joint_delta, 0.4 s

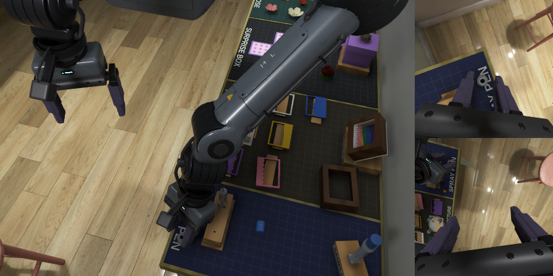R joints 136 0 -117 90 -61 46 -22, 459 41 303, 1 3 -100, 40 -91 -2, 94. L joints -63 146 34 107 -30 -1 -53, 538 216 47, 29 -17 -94, -50 -87 0, 36. Torso joints 536. Base. Camera 780 341 752, -57 -16 -81, -27 96 0

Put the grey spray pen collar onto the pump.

L473508496485517488494500 B500500500
